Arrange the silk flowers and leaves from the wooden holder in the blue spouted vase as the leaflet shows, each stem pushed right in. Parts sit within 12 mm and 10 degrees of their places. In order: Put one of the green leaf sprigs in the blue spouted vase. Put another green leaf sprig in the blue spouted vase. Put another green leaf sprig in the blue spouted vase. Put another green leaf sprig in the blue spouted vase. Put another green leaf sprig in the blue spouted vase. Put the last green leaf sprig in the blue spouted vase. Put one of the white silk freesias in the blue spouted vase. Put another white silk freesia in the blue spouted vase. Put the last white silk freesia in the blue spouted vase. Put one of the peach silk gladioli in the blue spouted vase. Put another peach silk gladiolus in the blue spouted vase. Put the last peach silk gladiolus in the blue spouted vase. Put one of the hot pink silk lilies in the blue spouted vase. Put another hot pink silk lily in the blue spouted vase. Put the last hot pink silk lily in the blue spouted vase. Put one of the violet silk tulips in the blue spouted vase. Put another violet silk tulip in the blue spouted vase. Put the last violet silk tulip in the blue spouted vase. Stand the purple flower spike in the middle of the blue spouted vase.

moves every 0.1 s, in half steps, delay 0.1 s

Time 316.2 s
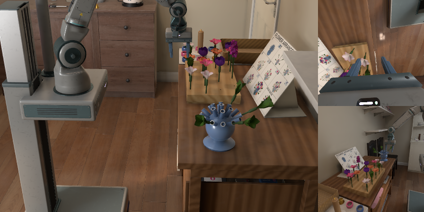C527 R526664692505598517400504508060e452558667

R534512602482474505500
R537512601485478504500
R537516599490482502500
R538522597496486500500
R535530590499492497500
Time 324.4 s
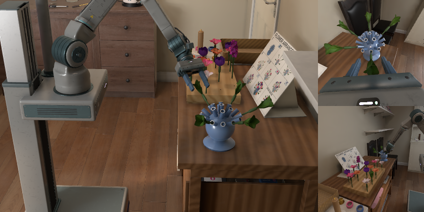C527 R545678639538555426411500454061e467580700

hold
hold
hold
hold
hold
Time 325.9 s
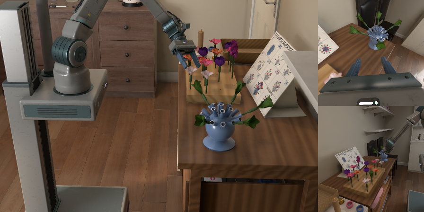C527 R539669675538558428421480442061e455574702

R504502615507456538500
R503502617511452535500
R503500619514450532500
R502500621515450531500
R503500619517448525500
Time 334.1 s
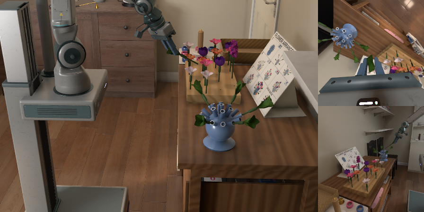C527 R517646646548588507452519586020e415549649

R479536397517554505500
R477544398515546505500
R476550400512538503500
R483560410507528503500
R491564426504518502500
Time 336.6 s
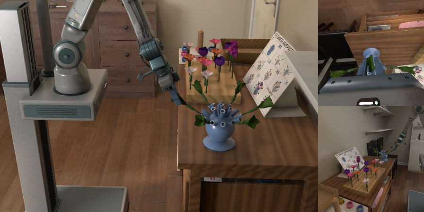C527 R522680608544590498504500600020e455558646

hold
hold
R506502501500500500540
R506502501500500500540
R506502501498500499539
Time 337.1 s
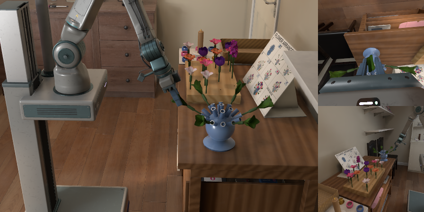C527 R523680608544590499504500600037e457559646

hold
hold
hold
R500500500
hold
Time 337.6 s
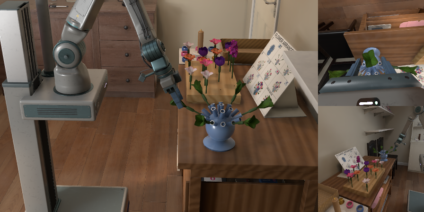C527 R523680608544590498504500600061e457559646

hold
hold
R482480501
R466460503
R456446507
R460446517499496502500
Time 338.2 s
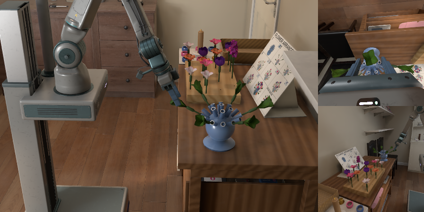C527 R520676608544590498504500600061e452556647

R478450545493482501500
R498458574487466501500
R512470584482454501500
R517480577480446502516
R519488567478442501500
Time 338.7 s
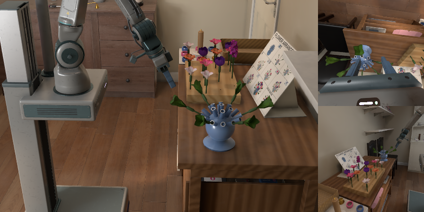C527 R515665622544590500482509598061e434551651

R517492560478440501500
R516496557478440501500
R516496557478440499500
R516498557478440499500
R516498557477440499500
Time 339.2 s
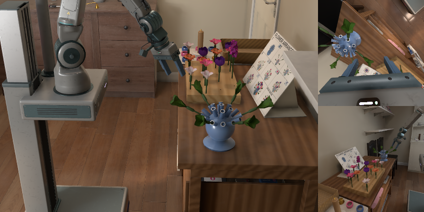C527 R520663638542591504435527571077e433550653

R516500557477440497500
R516502557477440497500
R515504557477442497500
R516504557477440497500
R515506557477440497500
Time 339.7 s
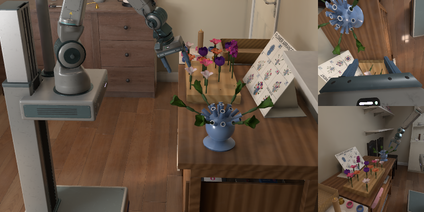C527 R524663653540591507410538519077e435551656

R514506554477440497500
R515506557477442497500
R515508557477442497500
R513510556477440497500
R514508554477440497500
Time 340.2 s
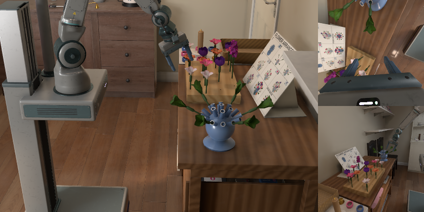C527 R528665668538592510416539461077e440552660

R512508553477440497500
R513508556477440497500
R513508556477442497500
R513508556478442495500
R511508555478440495500
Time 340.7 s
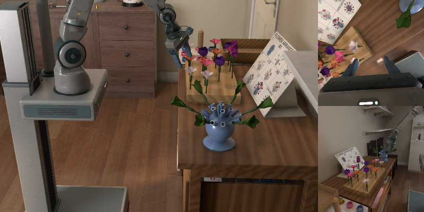C527 R532667682535593510452527417077e446555664

R512508553477440497500
R514512558477442497500
R517516566480442496500
R520528574480448496500
R522538575482456496500
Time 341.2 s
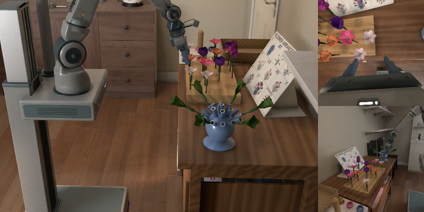C527 R536670698533594510504509400077e453558669

R518546558488470497500
R512542532496486498500
R507524510500496500500
hold
hold
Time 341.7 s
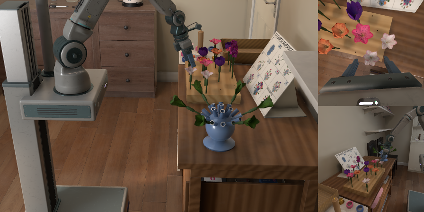C527 R540680710532594509528499404077e462565678

hold
R500500500
hold
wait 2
R502520501501500498500
R504538502
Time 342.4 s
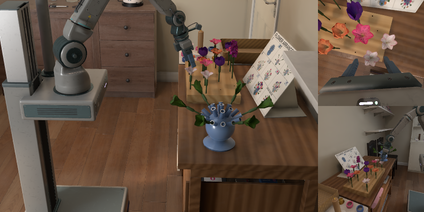C527 R540680710533594509527500404077e462565678

R505548502
R508544501
R506538501
R506530501
R504516502
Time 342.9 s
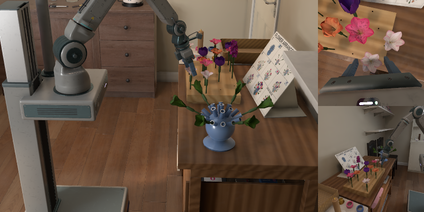C527 R541691710533594509528500404077e467570681

R500506500
hold
hold
R500500500500500500460
R500498500500500500460
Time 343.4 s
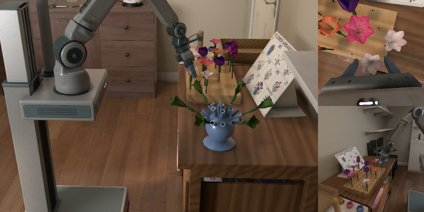C527 R542692711533594509528500404077e469572682

R500498500500500500460
R500500500500500500490
R499500502500500500490
R499500502502500501490
R499500502502500501490
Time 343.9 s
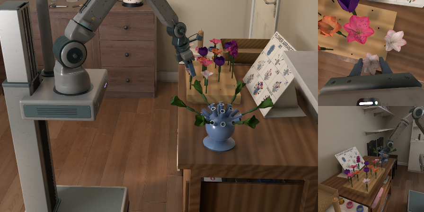C527 R542692711533594508527499404047e468572682

R499500502502500501490
R499500502502500501490
R499500502502500501490
R499500502502500501490
R499500502502500501490
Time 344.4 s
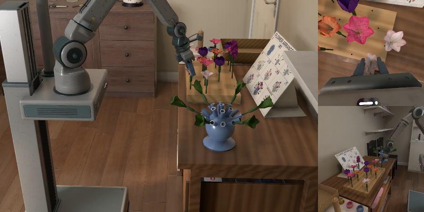C527 R542692711533594509527499404035e468572682

R499500502502500501490
R499502502502500501490
R499498502502500501490
R497478501502500501490
R497452501502498501490
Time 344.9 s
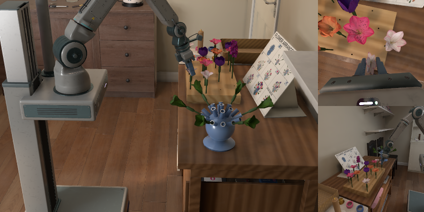C527 R542692711533594508527499404029e468572682

R496434498
R496428489497496501500
R483430469488482501500
R472432449479468504500
R469446441472458505500
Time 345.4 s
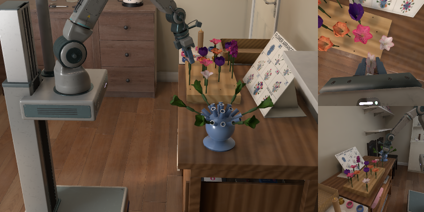C527 R539675707532595507536495407028e460564676

R471462446467452505500
R472474453465450506500
R472478453466450509500
R472480453465450511500
R473482451467450512500
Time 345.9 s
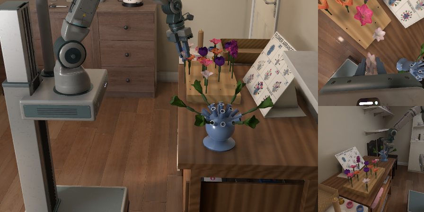C527 R532666693526596491573474436028e452558669

R472484453468450512500
R472486453468450512500
R472488453468448514500
R471488450469448515500
R472490449469448515500
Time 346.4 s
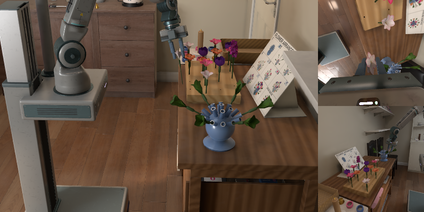C527 R524662681523594475595473485028e447555666

R474492449471450516500
R475496448471450516500
R478496447471448516500
R480498446471448516500
R483500444469448515500
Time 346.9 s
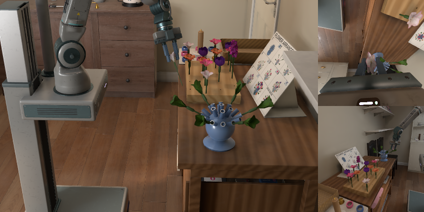C527 R518660667525589462593490536028e441553662

R485502443469448515500
R488502442469448515500
R493506440471450516500
R498508440471450516500
R504512441473448517500
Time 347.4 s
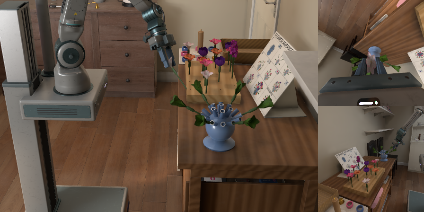C527 R515661651533581452565517574028e437551659

R508516438475448517500
R514530432478452516500
R521542431483460514500
R521544448490474509500
R517538470497488503500
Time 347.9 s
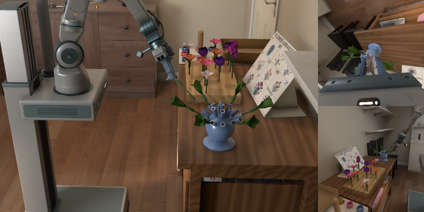C527 R518669634542577452526540588028e440552657

R509522489498496499500
hold
R500500500500500500500
R499498502
hold
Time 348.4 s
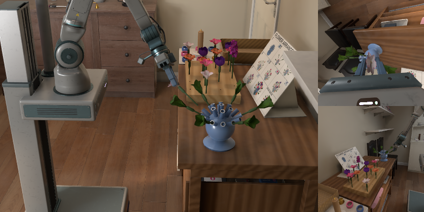C527 R520673632543577453523542588028e446554657

hold
hold
R515506491e514506508
R527512483
R527520483
R517520486
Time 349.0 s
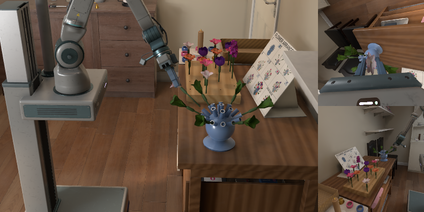C527 R523674631543577453523541588028e449555658

R515518487
R519514486
R522516485
R523518486
R521518487
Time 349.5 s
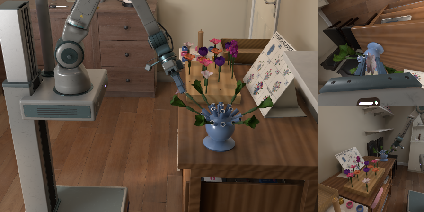C527 R528678627543577453523541588028e456559657

R518514488
hold
R507504494
hold
hold
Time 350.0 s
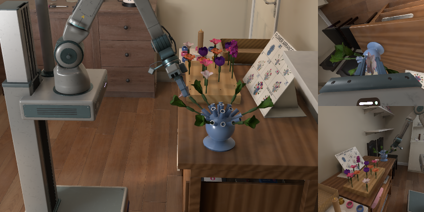C527 R530681625543577453523541588028e460561657

R507504494500500500540
R507504494500500500540
R506504496500500500540
R499500502500500500520
hold
hold
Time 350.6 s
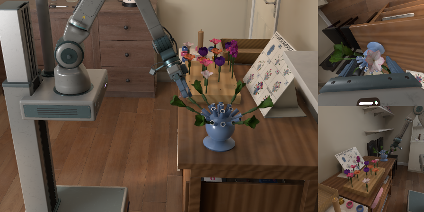C527 R531682624543577453523542588088e461561657

hold
hold
R488484512
R474468524
R462456532
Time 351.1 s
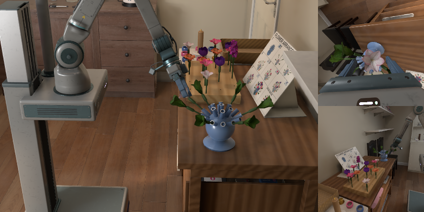C527 R531681625543577453523542588088e460560657

R461454540
R464460558
R468468578
R473480591
R480488596
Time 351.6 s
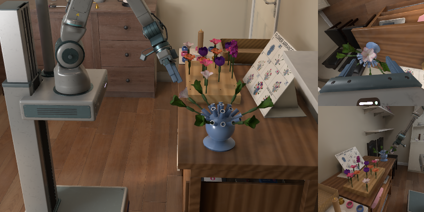C527 R521670639543577453523541588088e445554659

R481496599
R480500600
R478502600
R481502599
R482500597
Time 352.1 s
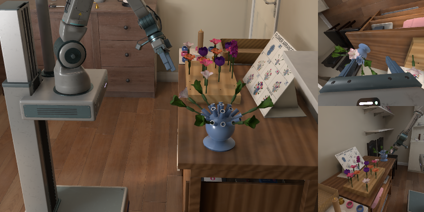C527 R516668665543577452523542588088e443554666

R482500590
R485502570
R491502546
R497500523
hold
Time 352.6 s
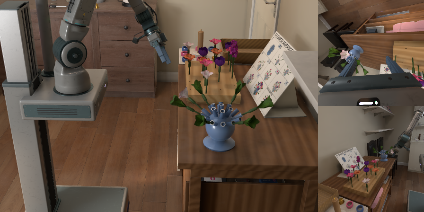C527 R512668686543577452523542588088e446557673

hold
R500500500
B501500499
B507500499
B519500500
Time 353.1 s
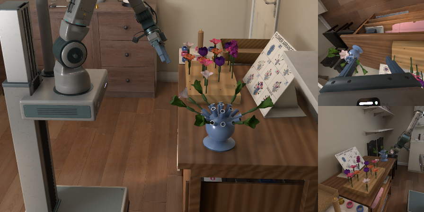C527 R512668686543577453523541588088e446557674

B533500501
B546500501
B555500500
B561500500
B564500501
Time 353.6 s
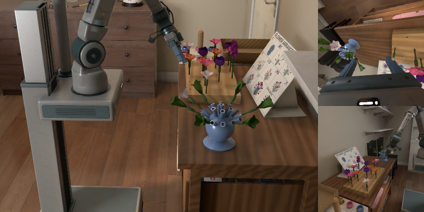C527 R533668686543577453523541588088e464557673

B564500501
B559500501
B552500501
B542500501
B529500501
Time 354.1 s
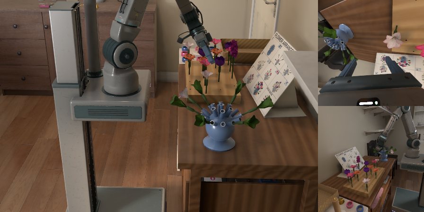C527 R564669685543577453523541588088e496557672

B515500500
hold
hold
hold
hold
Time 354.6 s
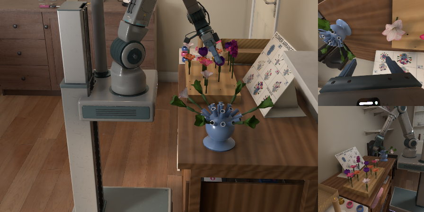C527 R570668685543577453523541588088e504557672

R500496500502502501489
R498480505510506502500
R494466513519514506500
R490468522530524511500
R487480534537530514500
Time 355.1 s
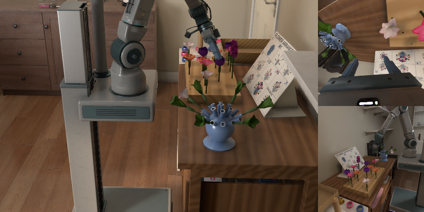C527 R569664687537582458528534590077e501555669

R482494540539534515500
R477506542540536518500
R474518534539538520500
R474528524537540521500
R476532514535540520500
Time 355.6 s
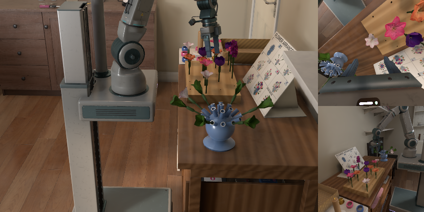C527 R563665696513597482554508584077e500554664

R481536505535542520500
R485538500534542522500
R489540500530538522500
R493540501522528519500
R495538502514518513500
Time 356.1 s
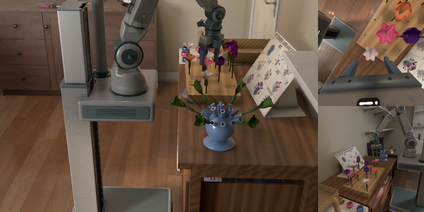C527 R559675697493599510580500560077e507556660

R497524501
R500508500502502501500
hold
hold
hold
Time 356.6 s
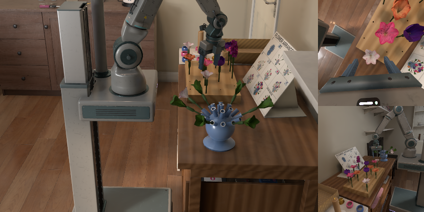C527 R558679698490598514583500556077e512558658

R498520504
R496542505
R498552505
R498548504
R497542503
